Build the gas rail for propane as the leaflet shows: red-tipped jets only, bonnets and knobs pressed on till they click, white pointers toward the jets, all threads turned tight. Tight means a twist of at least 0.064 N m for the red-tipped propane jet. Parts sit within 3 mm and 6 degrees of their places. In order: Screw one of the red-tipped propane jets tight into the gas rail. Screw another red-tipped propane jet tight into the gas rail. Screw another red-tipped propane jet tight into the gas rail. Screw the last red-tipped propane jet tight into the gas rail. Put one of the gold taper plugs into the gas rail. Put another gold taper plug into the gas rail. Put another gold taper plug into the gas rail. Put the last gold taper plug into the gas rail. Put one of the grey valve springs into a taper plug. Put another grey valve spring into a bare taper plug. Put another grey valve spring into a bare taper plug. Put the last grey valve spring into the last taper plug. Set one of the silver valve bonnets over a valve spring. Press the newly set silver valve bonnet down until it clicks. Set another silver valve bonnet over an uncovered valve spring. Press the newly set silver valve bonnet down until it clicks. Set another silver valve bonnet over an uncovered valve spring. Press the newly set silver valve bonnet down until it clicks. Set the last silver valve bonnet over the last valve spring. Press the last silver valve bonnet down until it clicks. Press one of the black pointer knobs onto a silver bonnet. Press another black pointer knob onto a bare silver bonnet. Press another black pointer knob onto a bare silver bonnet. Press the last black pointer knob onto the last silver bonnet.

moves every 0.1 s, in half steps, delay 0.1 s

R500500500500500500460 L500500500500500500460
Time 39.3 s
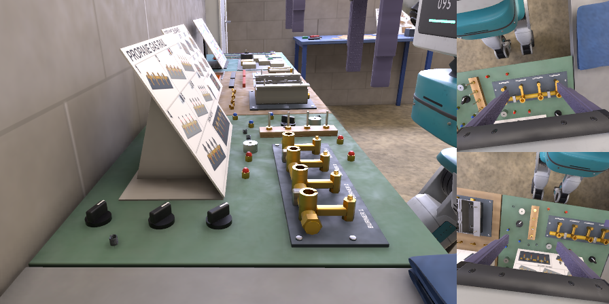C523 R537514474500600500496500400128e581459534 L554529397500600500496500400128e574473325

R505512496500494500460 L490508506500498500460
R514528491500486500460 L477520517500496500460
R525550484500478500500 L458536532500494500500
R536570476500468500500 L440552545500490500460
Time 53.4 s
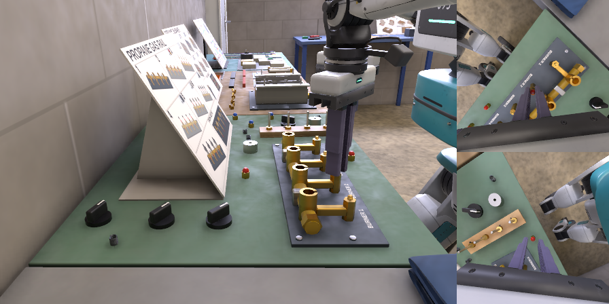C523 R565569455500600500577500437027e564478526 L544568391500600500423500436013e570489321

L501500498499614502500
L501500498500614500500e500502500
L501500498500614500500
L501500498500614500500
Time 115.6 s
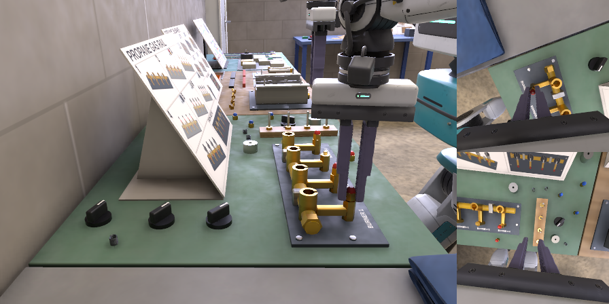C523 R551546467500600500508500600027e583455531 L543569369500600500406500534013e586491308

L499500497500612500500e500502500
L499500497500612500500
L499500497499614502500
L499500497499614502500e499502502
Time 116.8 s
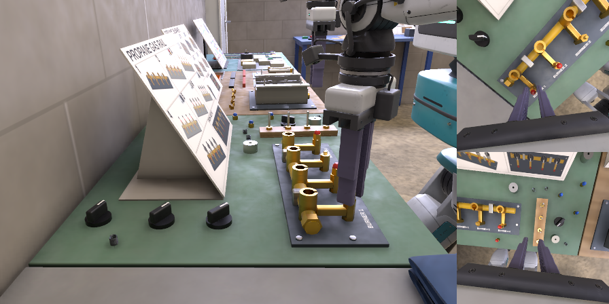C523 R551546467500600500508500600027e583455531 L543569369499600500565500576022e586492308

L500500500500492500500
L500500500500452500500
L500500500500412500500
L502500501500394500500
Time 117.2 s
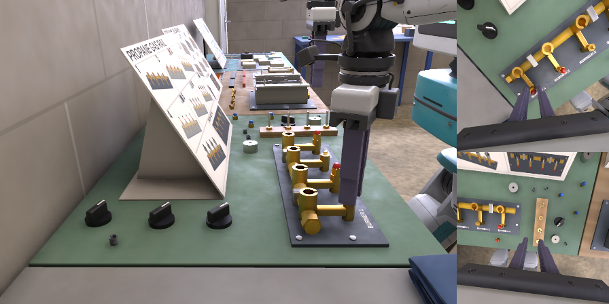C523 R551546467500600500508500600027e583455531 L543569369499600500544500590022e586492308

L500500500500392500500e499494502
L500500500500392500500
L500500500500390500500
L500502500502390501500e502494501
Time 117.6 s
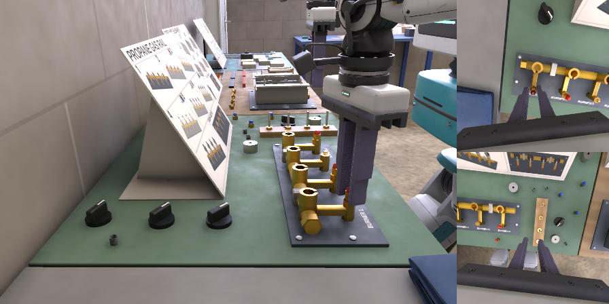C523 R551546467500600500508500600027e583455531 L543569369500600500463500593022e586492308

L500500500502392501500
L502498501500392500500
L500500500500390500500
L500502500500390500500e499494502
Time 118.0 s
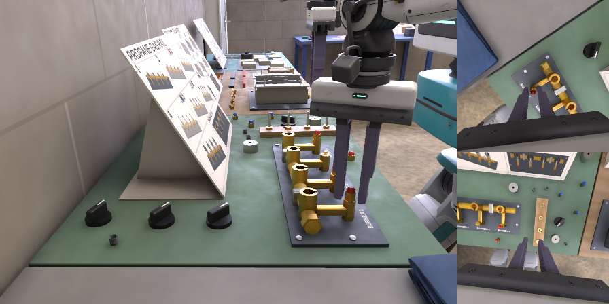C523 R551546467500600500508500600027e583455531 L543569369499600500406499535022e586491308

L500500500500392500500
L500498500500392500500
L500500500501392498500e500494500
L500502500502390501500
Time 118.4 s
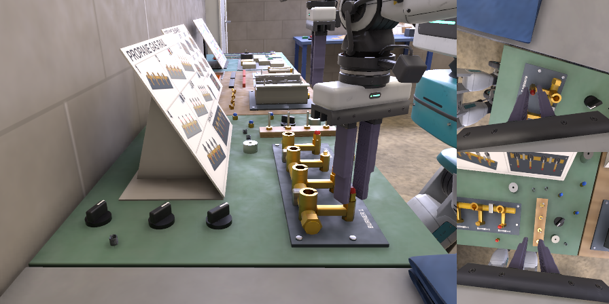C523 R551546467500600500508500600027e584455531 L543569369500600500411499454022e586491308

L500500500500390500500
L500500500500392500500e499494502
L500500500500392500500
L500500500502392501500
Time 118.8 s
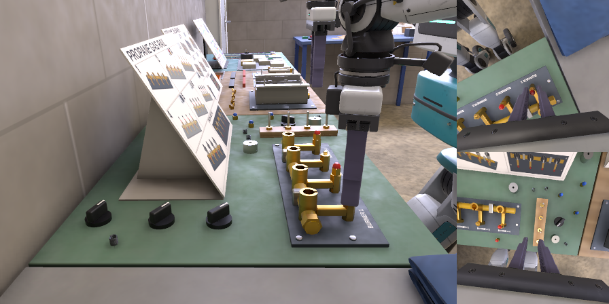C523 R551546467500600500508500600027e583455531 L543569369500600499485499401022e586489308

L500500500502398501500e502494501
L500500500500436500500
L500500500500480500478
L500500500
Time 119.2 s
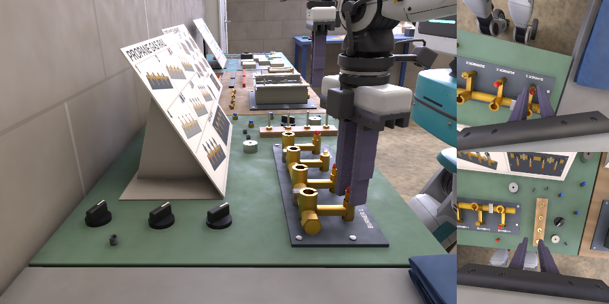C523 R551546467500600500508500600027e583455531 L543569369499600500534500406022e586488308

hold
L500500500500500500500
hold
hold
hold
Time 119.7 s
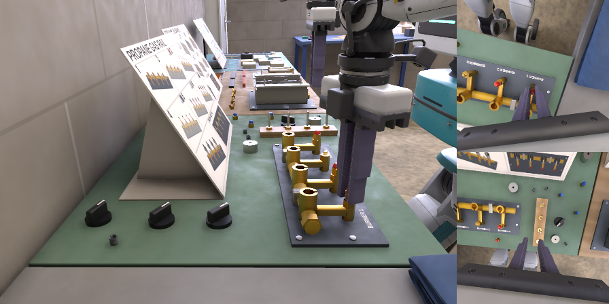C523 R551546467500600500508500600027e583455531 L543569369499600500534500406013e586489308

hold
L501500498498546499500
L501500498498594499500
L501500498500610500500e499502502
L501500498498610499500
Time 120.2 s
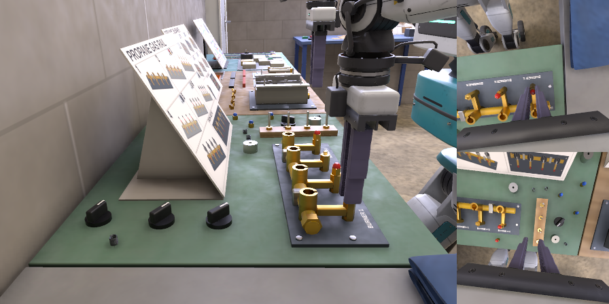C523 R551546467500600500508500600027e583455531 L543569369499600500478500402013e586489308

L501500498498610499500
L501500498498610499500
L501500498497610501500e500498500
L501500498500610500500
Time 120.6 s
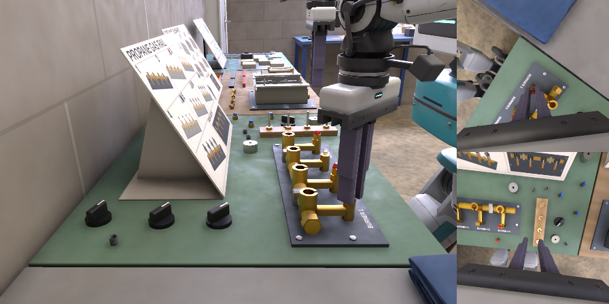C523 R551546467500600500508500600027e583455531 L543569369500600500418500443013e586491308

L501500498498612499500
L499500497497612501500e496500503
L499500497499610502500
L499500497499602502500
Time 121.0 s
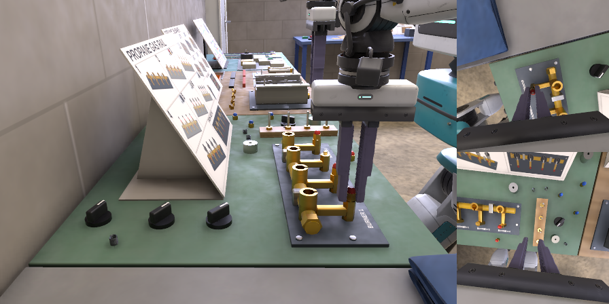C523 R551546467500600500508500600027e583455531 L543569369500600500406500534013e586491308

L499500497497564501500
hold
hold
L499500497500500500500
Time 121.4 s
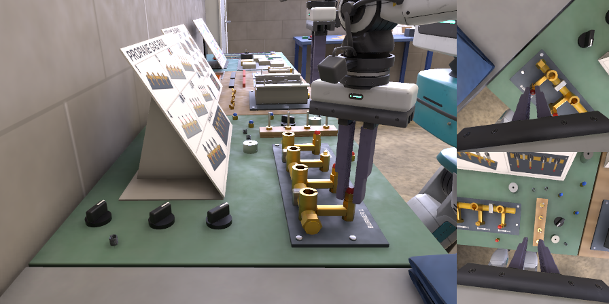C523 R551546467500600500508500600027e583455531 L543569369500600500419500559013e586492308

hold
hold
L499500497499512502500
L499500497499524502500
L499500497500528500500e498496504
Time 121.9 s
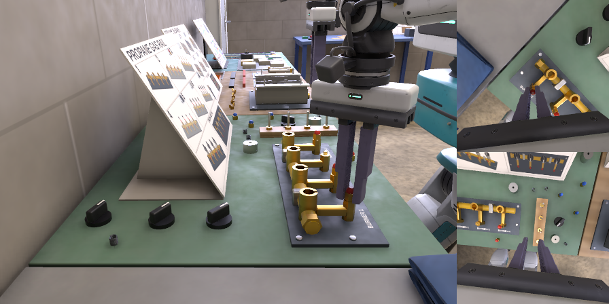C523 R551546467500600500508500600027e583455531 L543569369500600500424499565013e586492308

L499500497498528499500
L499500497499528502500
L499500497500528500500
L500500500500496500500
